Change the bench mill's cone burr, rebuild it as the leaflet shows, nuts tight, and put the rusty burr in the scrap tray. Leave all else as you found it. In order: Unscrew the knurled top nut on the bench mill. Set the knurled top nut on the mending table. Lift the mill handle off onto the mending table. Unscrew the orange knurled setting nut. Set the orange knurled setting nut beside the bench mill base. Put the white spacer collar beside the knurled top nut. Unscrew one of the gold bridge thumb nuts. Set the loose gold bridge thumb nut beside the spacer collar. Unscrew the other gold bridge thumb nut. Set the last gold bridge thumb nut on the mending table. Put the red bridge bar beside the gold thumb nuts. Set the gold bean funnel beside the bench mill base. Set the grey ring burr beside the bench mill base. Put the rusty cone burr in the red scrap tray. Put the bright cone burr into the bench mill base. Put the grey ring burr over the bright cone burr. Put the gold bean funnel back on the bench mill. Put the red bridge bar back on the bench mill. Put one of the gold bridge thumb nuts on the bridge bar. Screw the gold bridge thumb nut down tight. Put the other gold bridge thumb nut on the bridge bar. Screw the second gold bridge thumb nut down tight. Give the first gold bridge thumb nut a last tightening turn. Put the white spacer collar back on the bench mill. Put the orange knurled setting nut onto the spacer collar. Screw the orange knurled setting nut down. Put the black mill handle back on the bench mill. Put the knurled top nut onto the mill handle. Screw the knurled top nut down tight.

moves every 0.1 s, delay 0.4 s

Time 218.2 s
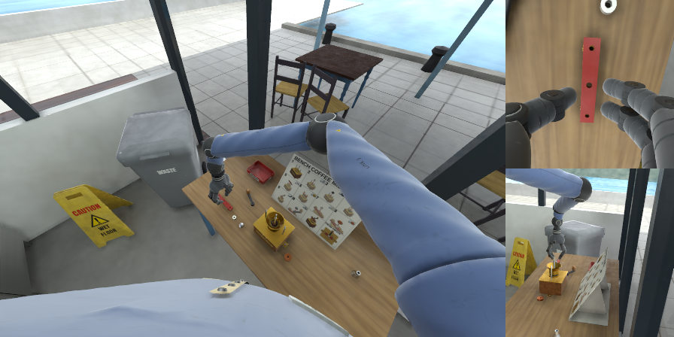C551 R459718381500600500429500430030t500473677i515525678m485525678e553588354

R532463479
R539463473i500504500m500504500
R545464470
R548466468
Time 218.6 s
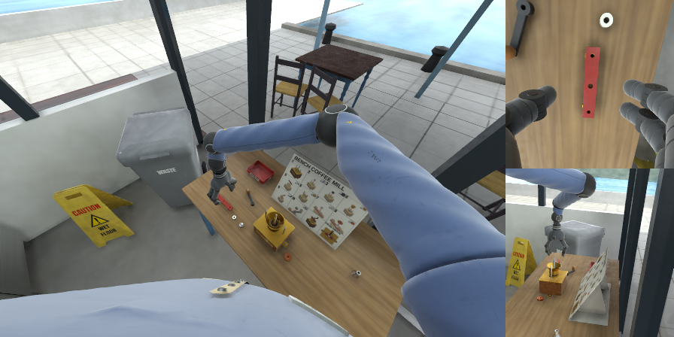C551 R463708378500600501428500430086t500445677i515553678m485553678e559582355

R549468467e554479491
R550471466e552478489
R551473466e553480486
R551477466e553484483
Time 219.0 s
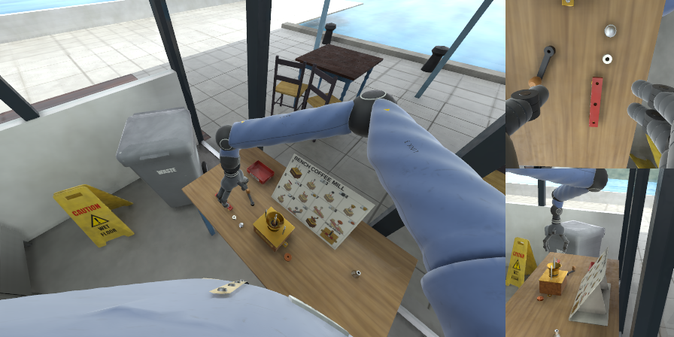C551 R480692367499600501428501430098t500439677i515559678m485559678e578572355

R552480465e553484480
R553485464
R550494465e551493475
R534517476e527493486
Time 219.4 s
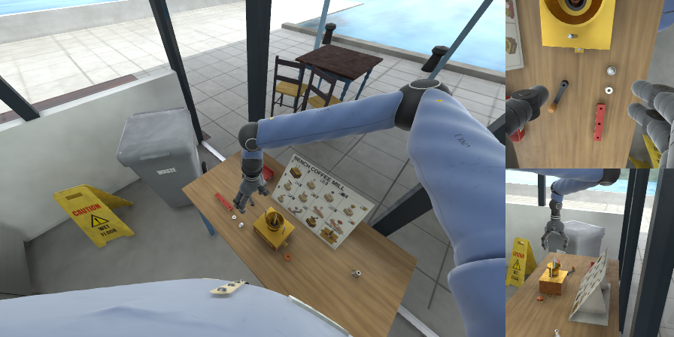C551 R501681353499600501428501430098t500439677i515559678m485559678e600563351

R515539488e507508496
R503545497e499525499
R499536500e500526498
R500527499
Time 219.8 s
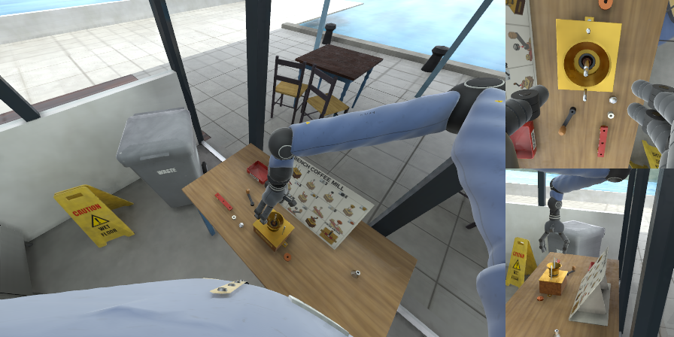C551 R522677339499600501428500430098t500439677i515559678m485559678e621559341

R500517498
R500507498
hold
hold
